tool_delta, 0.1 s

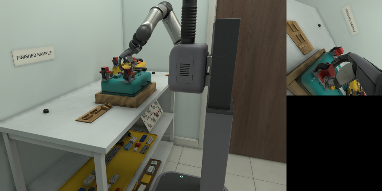R -85 199 1046, 5 98 21, -94 -2 35, 40, tips 13 13 104, 19 65 105, 6 65 105, -8 35 51. Base. Camera 1153, 0 31 95, 100 1 0

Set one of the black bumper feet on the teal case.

R498500494500500500499t500500500i500501500m499499500r500499503
